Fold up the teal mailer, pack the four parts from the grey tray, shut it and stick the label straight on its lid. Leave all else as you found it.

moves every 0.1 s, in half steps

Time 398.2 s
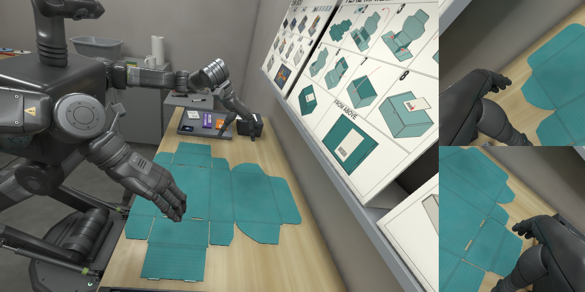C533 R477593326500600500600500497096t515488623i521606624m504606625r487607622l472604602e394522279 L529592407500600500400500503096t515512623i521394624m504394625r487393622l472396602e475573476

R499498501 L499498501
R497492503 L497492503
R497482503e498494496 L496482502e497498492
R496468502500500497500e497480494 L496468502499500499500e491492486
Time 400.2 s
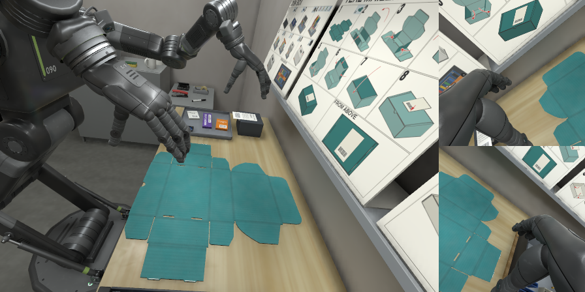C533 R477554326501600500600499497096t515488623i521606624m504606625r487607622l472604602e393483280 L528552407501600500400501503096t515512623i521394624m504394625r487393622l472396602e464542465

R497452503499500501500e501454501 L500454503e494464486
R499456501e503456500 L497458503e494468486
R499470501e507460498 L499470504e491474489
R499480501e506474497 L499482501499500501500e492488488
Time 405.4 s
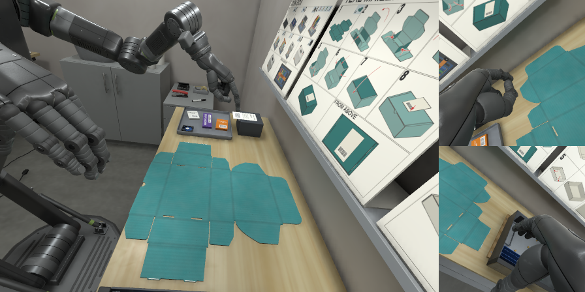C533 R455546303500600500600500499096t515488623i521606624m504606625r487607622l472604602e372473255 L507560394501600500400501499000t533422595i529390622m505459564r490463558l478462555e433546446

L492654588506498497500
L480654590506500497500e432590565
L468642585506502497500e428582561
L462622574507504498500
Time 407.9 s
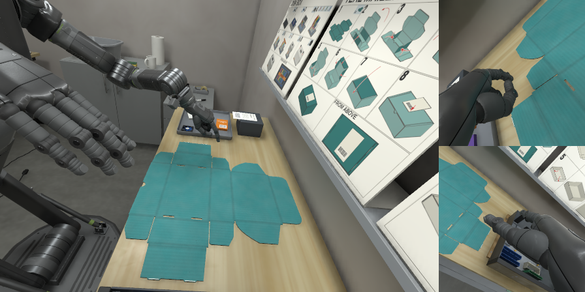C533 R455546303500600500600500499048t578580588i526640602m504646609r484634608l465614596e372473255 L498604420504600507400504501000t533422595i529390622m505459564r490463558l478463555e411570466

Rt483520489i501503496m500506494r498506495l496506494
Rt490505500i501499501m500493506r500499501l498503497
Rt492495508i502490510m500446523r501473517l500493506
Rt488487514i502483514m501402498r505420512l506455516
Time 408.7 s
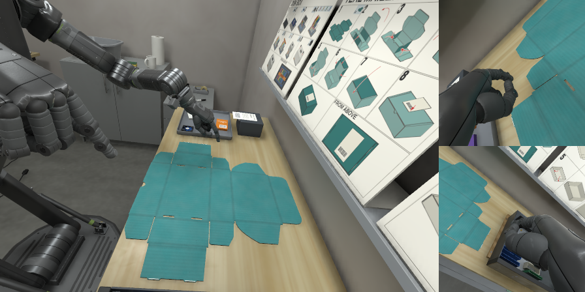C533 R455546303500600500600500499000t534581594i529609623m505539570r490537568l479537565e372473255 L498604420504600507400504501000t533422595i529390622m505459564r490463558l478463555e411570466

Rt499497502i500496501m500501494r500500494l499500491
Rt500499499i500503498r500501495l500500497
R499498499t500499500
R502494491500502497500t500499499i501506497
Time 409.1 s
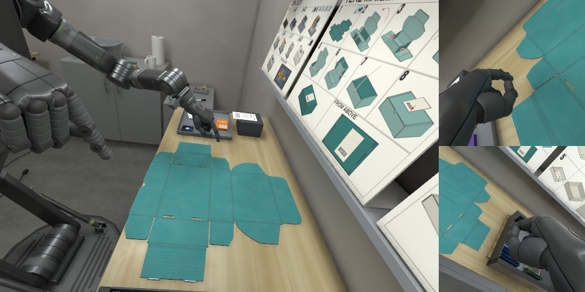C533 R455546303500600500600500500000t533579595i528605624m505540564r490538559l478537555e372473255 L498604420504600507400504501000t533422595i529390622m505459564r490463558l478463555e411570466

R505492480500504494500i501505497
R508488467500506494500i501504497e485524481
R511486456500508492500i501504497e479534475
R515486446500510489500i500504497e475544471
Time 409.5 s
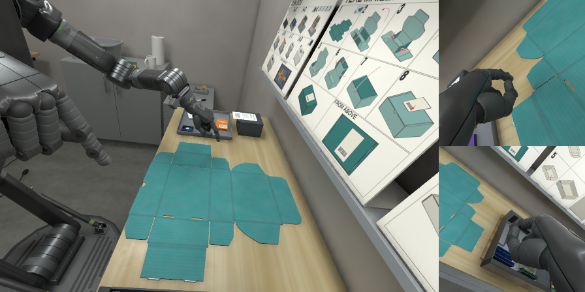C533 R457544297504600500600496496000t533578594i528606624m505540564r490538558l478537554e369477252 L498604420504600507400504501000t533422595i529390622m505459564r490463558l478463555e411570466

R516488436500512489500i500504497e472554469
R515490427500514489500i500504497e472566466
R515496421500514489500i501504497e472576466
R514504420500516489500i501504497e473584467
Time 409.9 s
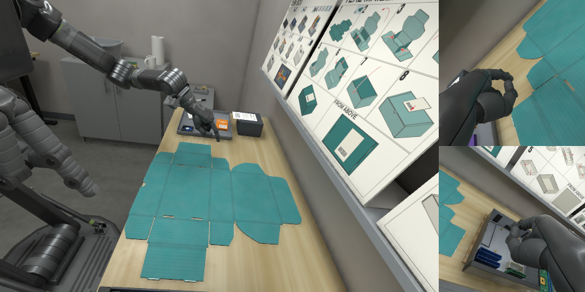C533 R460543283512599499598488487000t533578594i528606624m505540564r490538558l478537554e363490245 L498604420504600507400504501000t533422595i529390622m505459564r490463558l478463555e411570466

R514514420501516490500i501504497e480598471
R514524423501516493500e485606475
R516538433501514496500i500504497e496614483 L499500501
R517548445503514497500i500504497e507616493 Le501500499
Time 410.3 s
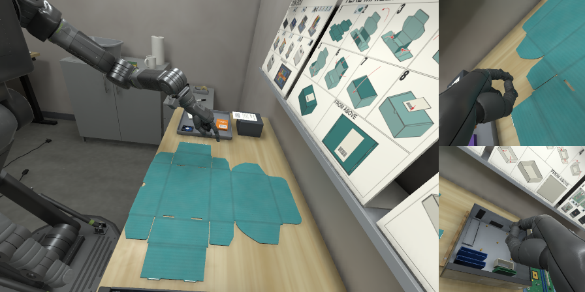C533 R464548267517599499596483477000t533578594i528606624m505540564r490538558l478537554e360511240 L498604420504600507400504501000t533422595i529390622m505459564r490463558l478463555e411570466

R521556459503512500500i500504497e520620502
R527562476501508501500i501504497e530622511
R534568499502504504500e545620522
R540570518503502506500e555616534
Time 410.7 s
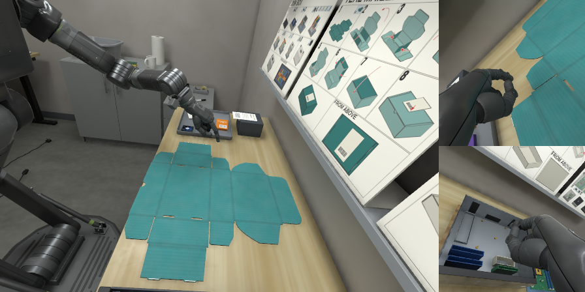C533 R469560261516599501594485470000t533578594i528606624m505540564r490538558l478537554e366535242 L498604420504600507400504501000t533422595i529390622m505459564r490463558l478463555e411570466

R547566538502498507500e566606544
R550560554502494507500e573596553
R553552573499490507500e578582560
R555540585499488507500e581568566
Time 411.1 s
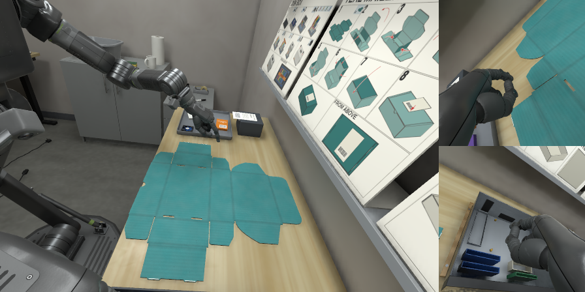C533 R479573271511599503596491474000t533578594i528606624m505540564r490538558l478537554e380554252 L498604420504600507400504501000t533422595i529390622m505459564r490463558l478463555e411570466

R554530595496486507500e584556571
R551520601495486506500e581546574
R546508604493484505500e577534573
R540500602493484505500e571522571
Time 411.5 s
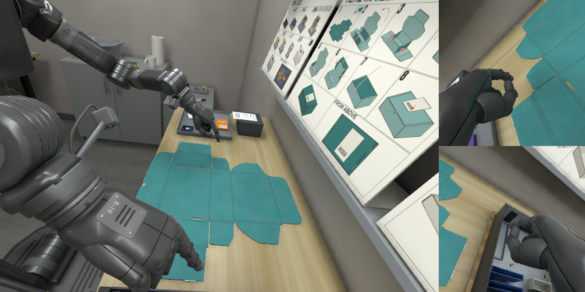C533 R489578290505600501599495484000t533578594i528606624m505540564r490538558l478537554e396564266 L498604420504600507400504501000t533422595i529390622m505459564r490463558l478463555e411570466

R534492596492484503500e565514568
R529486589493484502500e555508564
R525484580493486502500e548502557
R519484569494488500500e540498548
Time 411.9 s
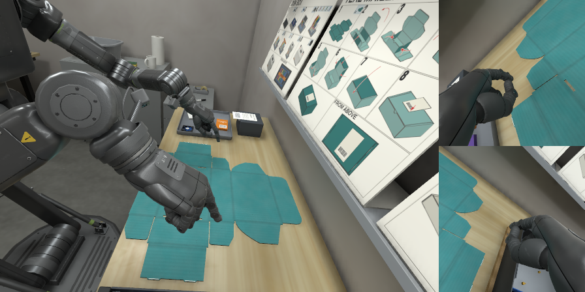C533 R496577308503600496600497494000t533578594i528606624m505540564r490538558l478537554e408565279 L498604420504600507400504501000t533422595i529390622m505459564r490463558l478463555e411570466

R512486555494492500500e530498538
R507488539496494499500e521500527
R504490522
R499496510499498499500
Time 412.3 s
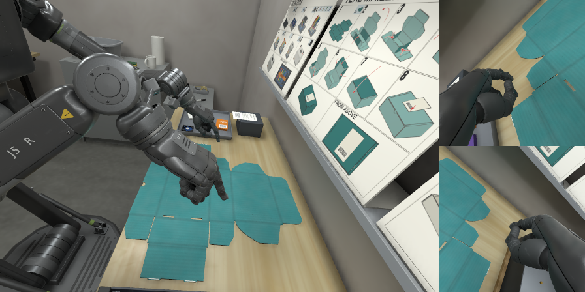C533 R498575316503600493600497499000t533578594i528606624m505540564r490538558l478537554e412565285 L498605420504600507400504501000t533422595i529390622m505459564r490463558l478463555e411570466

hold
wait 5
R497496500
hold
hold
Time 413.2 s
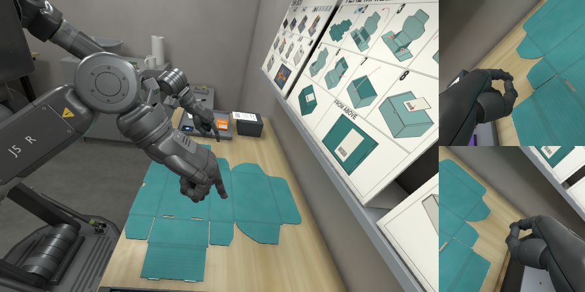C533 R498574316504600493600496500000t533578594i528606624m505540564r490538558l478537554e412565285 L498604420504600507400504501000t533422595i529390622m505459564r490463558l478463555e411570466

R497496500
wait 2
R497540500 L497512500
R497584503 L497526500
R496616502 L496536502
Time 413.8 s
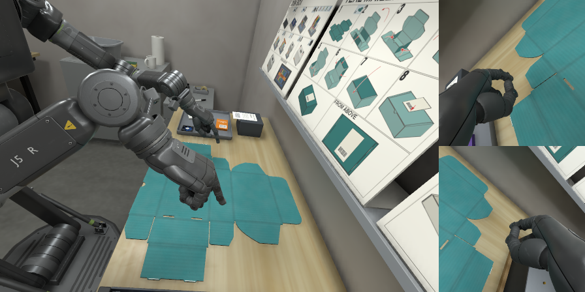C533 R498579316504600493600496500000t533578594i528606624m505540564r490538558l478537554e410568285 L498606420504600507400504501000t533422595i529390622m505459564r490463558l478463555e411571466

R497612503500500500500 L497536500500500500500
R496610502 L496536502
R497610503 L497536500
R496612502500500500500 L496536502
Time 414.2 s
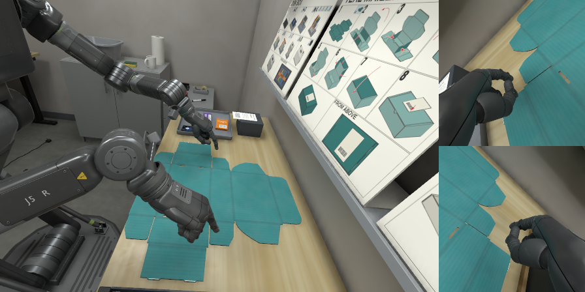C533 R498605316503600493600497500000t533578594i528606624m505540564r490538558l478537554e403576287 L498614420503600507400503501000t533422595i529390622m505459564r490463558l478463555e409573465

R497604503 L497534500
R497576500 L497528500500500500500
R499542501 L497522500
R499514501 L497512500
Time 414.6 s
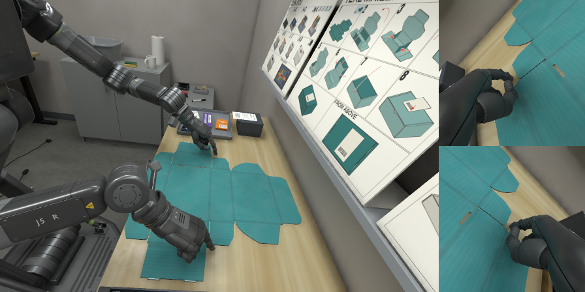C533 R497621317503600493600497500000t533578594i528606624m505540564r490538558l478537554e399580289 L498621420503600507400503501000t533422595i529390622m505459564r490463558l478463555e408575464

L497504500
R497500500i500504497 Li500499499
Ri501504497
Ri501504496 Li500501500
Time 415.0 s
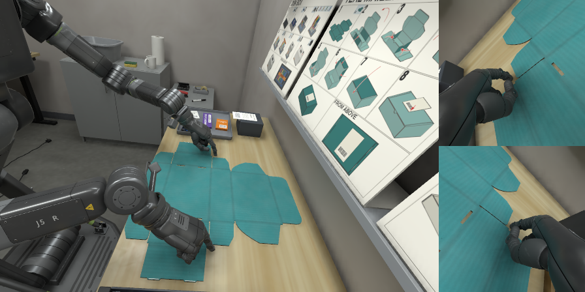C533 R497621317503600493600497500000t533578594i528607624m505540564r490538558l478537554e399580290 L498621420503600507400503501000t533422595i529389621m505459564r490463558l478463555e407575464

L499500501i500501500
R500500500i501503496 L500502503
R500500500i500502498 L500502503
R500500500i500500501 L499504501i500501501
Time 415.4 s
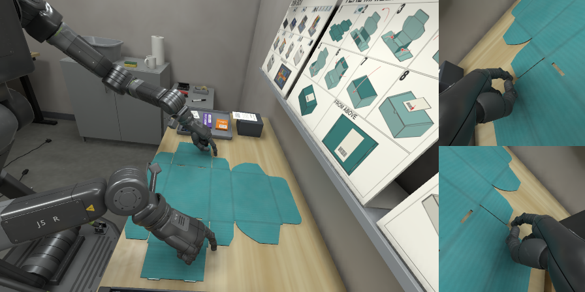C533 R498622317503600493600497500000t533578594i529611620m505540564r490538558l478537554e399580290 L498622420504600507400504501000t533422595i529390621m505459564r490463558l478463555e407575464

R497502503i499498502 L496504499i499502501
R492502509i500499501 L491504495i499501501
R484504512i500499501 L484502494
R472504515 L474502495
